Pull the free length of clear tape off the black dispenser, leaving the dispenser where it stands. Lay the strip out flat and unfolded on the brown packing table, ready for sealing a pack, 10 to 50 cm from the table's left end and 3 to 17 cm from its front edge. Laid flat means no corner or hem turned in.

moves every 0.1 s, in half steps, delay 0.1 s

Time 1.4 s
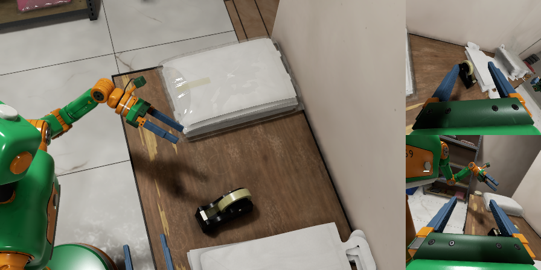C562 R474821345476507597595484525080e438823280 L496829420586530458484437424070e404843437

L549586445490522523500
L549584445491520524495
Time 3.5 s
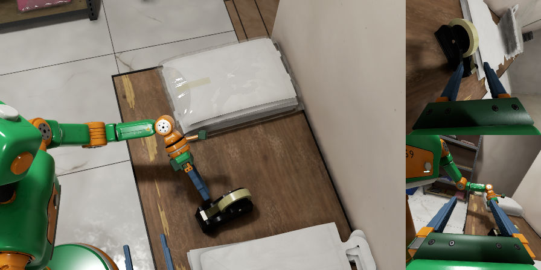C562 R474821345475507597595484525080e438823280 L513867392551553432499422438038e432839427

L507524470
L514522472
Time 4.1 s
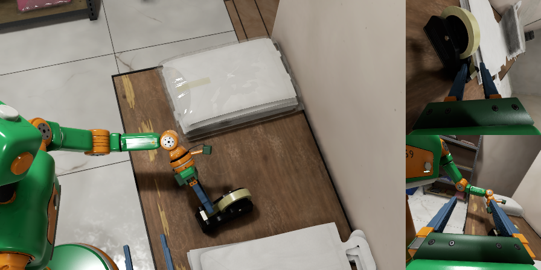C562 R474821345475507597595484525080e438823280 L517875383551553432498422438030e436839420

L509508486
L504506492
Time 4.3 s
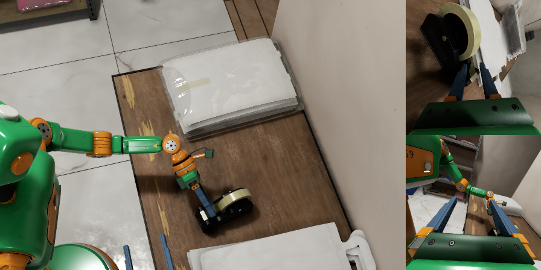C562 R474821345475507597595484525080e438823280 L519876381551553432498422438030e438838418

hold
hold
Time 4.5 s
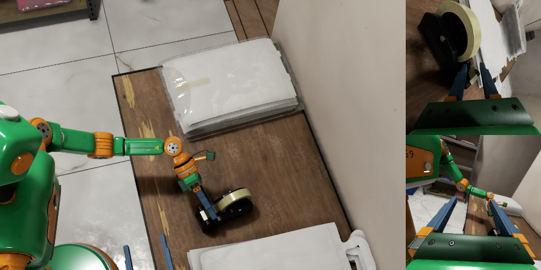C562 R474821345475507597595484525080e438823280 L519877380551553432498422437030e438838418

hold
L498498501500500500470
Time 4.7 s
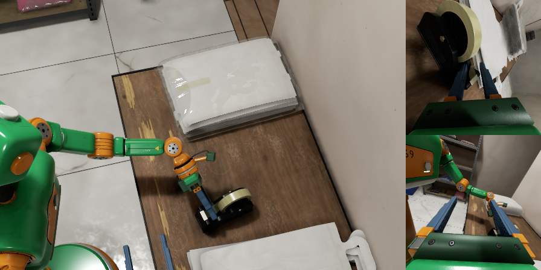C562 R474821345475507597595484525080e438823280 L519877380551553432498422437030e438838418

hold
L497498500
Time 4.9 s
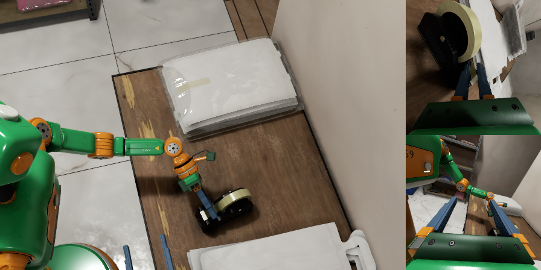C562 R474821345475507597595484525080e438823280 L519877380551553432498422437005e438838418

hold
hold
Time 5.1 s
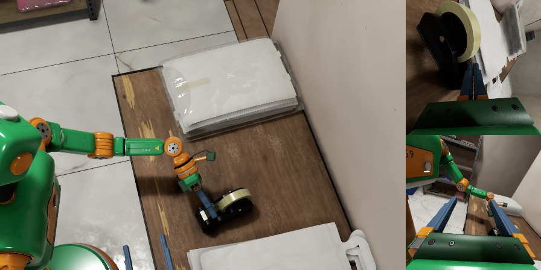C562 R474821345475507597595484525080e438823280 L519876380551553432498422438002e438838418

hold
L497496500500502497500
L494492499504504495500
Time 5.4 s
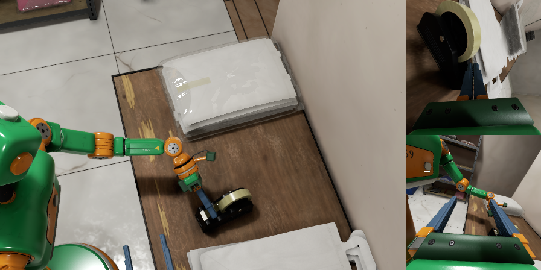C562 R474821345475507597595484525080e438823280 L519876380551553432498422438002e438838418

L492486499508506491500
L485480496509510488500
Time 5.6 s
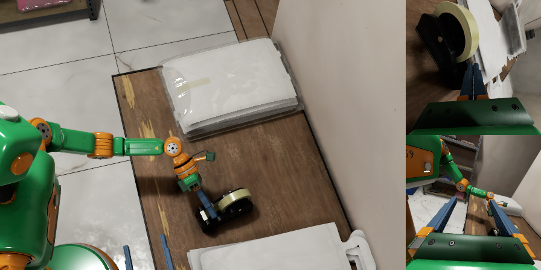C562 R474821345475507597595484525080e438823280 L519876380551553432496423436002e438838418

L480480493510510487500
R496498501 L476480491509510488500
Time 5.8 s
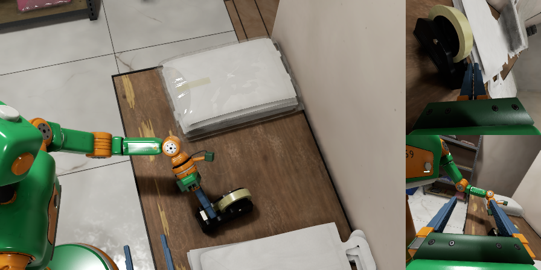C562 R474821345475507597595484525080e438823280 L518873379551554433489427433002e435840420

L475480487506508491500
L478478487500504497500e488510497
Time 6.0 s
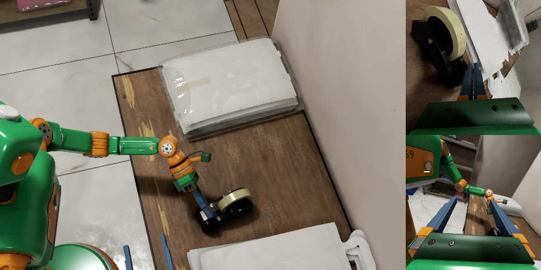C562 R474821345475507597595484525080e438823280 L515871378551553433484429432002e433841420

L481470492494496505500
L488462497490490513500
